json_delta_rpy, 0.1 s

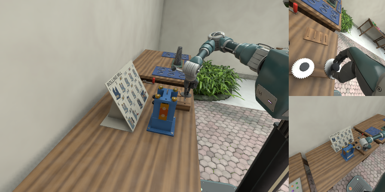R 338 -335 892, -1 -1 -100, -37 -93 1, 22, tips 14 28 124, 23 65 125, 6 66 125, -10 43 56, -22 42 51. Base. Camera 533 618 1362, 7 -87 -49, -99 -12 8

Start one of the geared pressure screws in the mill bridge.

{"arm": {"position": {"x": 10.7, "y": -0.9, "z": 13.1}, "rotation": {"roll": 0.1, "pitch": 0.0, "yaw": 7.3}, "grip": 0.07}}
